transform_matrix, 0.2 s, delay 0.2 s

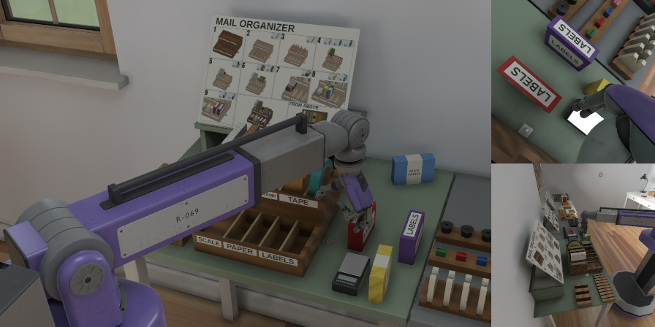R 613 -278 917, 1 57 -82, -1 -82 -57, 93, tips 15 -9 122, 24 103 119, 7 105 122, -8 31 78, -18 32 70. Base. Camera -531 -626 1822, 75 38 -54, 41 -91 -7
matrix: 1.000 -0.005 0.012 0.613 -0.011 -0.819 0.573 -0.278 0.007 -0.574 -0.819 0.917; gripper: 0.093; thumb: 0.015 -0.009 0.122; index: 0.024 0.103 0.119; middle: 0.007 0.105 0.122; ring: -0.008 0.031 0.078; little: -0.018 0.032 0.070
base: 0.000 0.000 0.000

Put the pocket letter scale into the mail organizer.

matrix: 1.000 -0.008 0.004 0.581 -0.009 -0.951 0.308 -0.287 0.001 -0.308 -0.952 0.891; ring: -0.008 0.031 0.077; little: -0.018 0.032 0.071
